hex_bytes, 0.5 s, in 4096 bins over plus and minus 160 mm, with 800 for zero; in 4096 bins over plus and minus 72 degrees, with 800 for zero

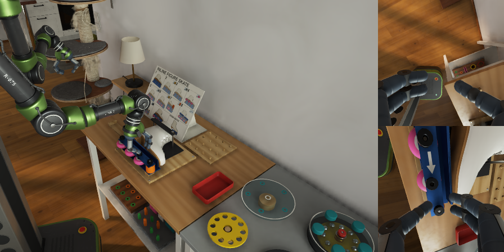R -182 813 1017, 25 96 15, 73 -28 62, 28, tips 0 -23 145, 12 22 147, -12 22 146. L -670 710 1554, 0 100 0, 98 0 22, 38, tips 0 28 129, 12 -27 131, -12 -27 130. Base. Camera 960, 2 56 83, 100 -3 0

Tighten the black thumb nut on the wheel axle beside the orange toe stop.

8A98108008D3913289C8C800800800800800800800800800800800800800800800B1D800800800800800800800800800800800800
